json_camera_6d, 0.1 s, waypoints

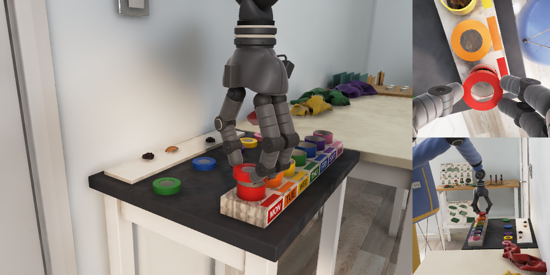R 69 39 535, 0 96 28, 58 23 -78, 43, tips 0 -33 176, 15 32 178, -15 32 178. Camera 274, 1 -96 -28
{"arm": {"position": [0.069, 0.039, 0.535], "rotation": [0.816, -0.160, 0.555, 0.578, 0.232, -0.782], "gripper": 0.043, "thumb": [0.000, -0.033, 0.176], "index": [0.015, 0.032, 0.178], "middle": [-0.015, 0.032, 0.178]}}

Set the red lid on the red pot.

{"arm": {"position": [0.071, 0.042, 0.537], "rotation": [0.816, -0.158, 0.556, 0.578, 0.236, -0.781], "gripper": 0.029, "thumb": [0.000, -0.023, 0.174], "index": [0.015, 0.024, 0.176], "middle": [-0.015, 0.023, 0.176]}}
